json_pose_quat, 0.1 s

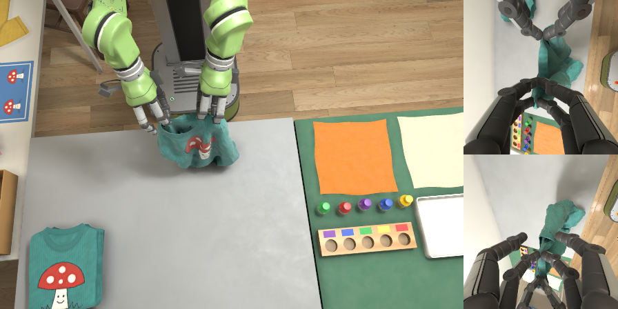R 669 -44 363, 33 21 -92, -94 -3 -34, 44, tips 18 -29 147, 18 31 147, -18 7 148, -18 -8 148. L 666 70 366, 34 -25 -91, -94 -3 -34, 0, tips 19 3 146, 18 -6 148, -18 -16 145, -18 0 144. Base. Camera 1047 91 1179, -32 3 -95, 10 100 0
{"right": {"position": [0.669, -0.044, 0.363], "rotation": [0.195, -0.715, 0.670, -0.048], "gripper": 0.044, "thumb": [0.018, -0.029, 0.147], "index": [0.018, 0.031, 0.147], "middle": [-0.018, 0.007, 0.148], "ring": [-0.018, -0.008, 0.148]}, "left": {"position": [0.666, 0.070, 0.366], "rotation": [0.035, -0.685, 0.697, -0.211], "gripper": 0.000, "thumb": [0.019, 0.003, 0.146], "index": [0.018, -0.006, 0.148], "middle": [-0.018, -0.016, 0.145], "ring": [-0.018, 0.000, 0.144]}, "base": [0.000, 0.000, 0.000]}

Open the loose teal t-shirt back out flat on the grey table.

{"right": {"position": [0.676, -0.045, 0.353], "rotation": [0.195, -0.715, 0.670, -0.046], "middle": [-0.018, -0.038, 0.112], "ring": [-0.018, 0.039, 0.111]}, "left": {"position": [0.674, 0.071, 0.357], "rotation": [0.035, -0.684, 0.698, -0.211], "thumb": [0.019, -0.028, 0.124], "index": [0.018, 0.040, 0.111], "middle": [-0.018, 0.025, 0.119], "ring": [-0.018, -0.037, 0.114]}}
